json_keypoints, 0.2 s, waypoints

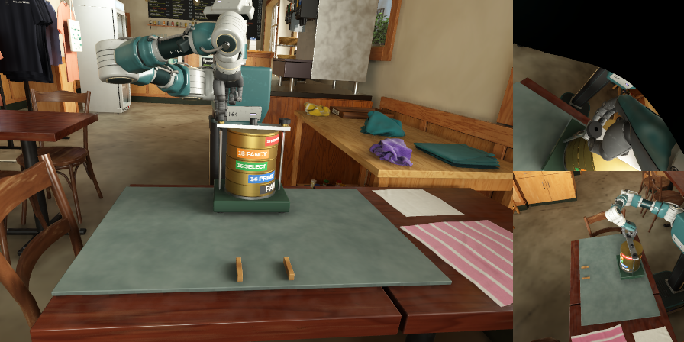R 402 -119 264, 0 1 -100, -98 19 0, 28, tips 15 25 124, 24 68 125, 6 68 125, -10 40 66, -21 39 59. Base. Camera 1266 -282 412, -90 28 -33, 28 96 6
{"arm": {"points": [402.0, -119.7, 384.1, 426.3, -123.7, 264.1, 378.7, -114.5, 264.0], "thumb": [14.9, 24.7, 123.9], "index": [23.6, 68.2, 125.1], "middle": [6.1, 68.0, 125.0], "ring": [-10.0, 40.3, 65.8], "little": [-21.0, 39.1, 59.1]}, "base": [0.0, 0.0, 0.000]}

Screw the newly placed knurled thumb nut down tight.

{"arm": {"points": [402.5, -119.8, 383.6, 425.4, -123.9, 263.7, 380.4, -115.1, 263.5], "thumb": [14.9, 26.7, 123.9], "index": [23.6, 67.4, 125.0], "middle": [6.1, 67.8, 125.2], "ring": [-10.1, 40.3, 65.9], "little": [-21.0, 39.1, 58.9]}, "base": [-0.1, -0.2, 0.000]}
